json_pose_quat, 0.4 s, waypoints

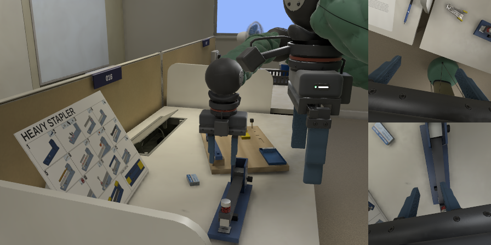R 718 16 146, -1 -3 -100, -100 6 1, 42. L 589 372 310, 0 0 -100, 0 -100 0, 110. Camera 678 847 500, 16 -94 -30, -99 -16 0
{"right": {"position": [0.718, 0.016, 0.146], "rotation": [0.015, 0.684, -0.729, 0.010], "gripper": 0.042}, "left": {"position": [0.589, 0.372, 0.310], "rotation": [0.000, -1.000, 0.000, 0.001], "gripper": 0.110}}

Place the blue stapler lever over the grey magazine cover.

{"right": {"position": [0.743, -0.146, 0.154], "rotation": [0.013, 0.724, -0.690, 0.001]}, "left": {"position": [0.589, 0.371, 0.310], "rotation": [0.001, -1.000, 0.000, 0.001]}}
